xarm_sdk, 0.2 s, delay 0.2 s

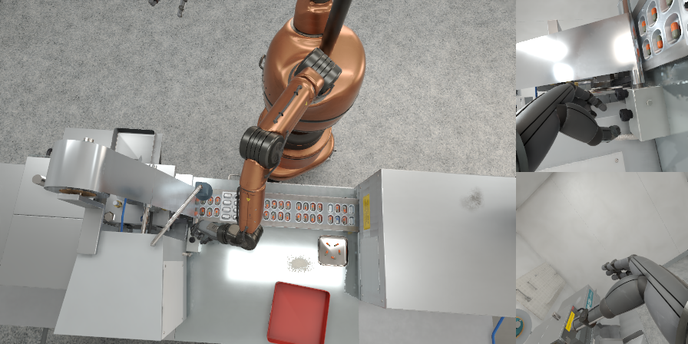R 482 64 474, 47 88 -2, 88 -47 1, 81, tips 13 -10 103, 18 89 104, 3 90 105, -11 90 102. L 383 673 101, 54 45 -71, -76 62 -19, 18, tips 13 -18 104, 12 -61 105, 5 -37 63, -9 -34 55. Camera 194 743 1275, 0 -26 -97, -100 -6 2
right.set_servo_cartesian([481.8, 63.7, 473.5, 166.7, -88.6, 75.4])
right.set_gripper_position(850)
right.move_thumb(12.5, -10.3, 103.3)
right.move_index(17.8, 89.0, 104.3)
right.move_middle(3.3, 89.6, 105.3)
right.move_ring(-10.6, 89.9, 102.2)
left.set_servo_cartesian([383.3, 673.0, 101.0, -165.0, 42.6, -119.2])
left.set_gripper_position(191)
left.move_thumb(12.6, -18.0, 104.2)
left.move_index(12.4, -60.9, 104.9)
left.move_middle(5.3, -36.6, 62.7)
left.move_ring(-8.7, -33.6, 55.1)

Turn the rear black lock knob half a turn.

right.set_servo_cartesian([481.6, 63.6, 473.7, 166.5, -88.6, 75.6])
left.set_servo_cartesian([401.6, 678.3, 73.7, -164.5, 42.9, -118.8])
left.set_gripper_position(190)
left.move_thumb(12.8, -17.8, 104.3)
left.move_index(12.2, -61.1, 104.9)
left.move_middle(5.3, -36.6, 62.8)
left.move_ring(-8.7, -33.6, 55.0)
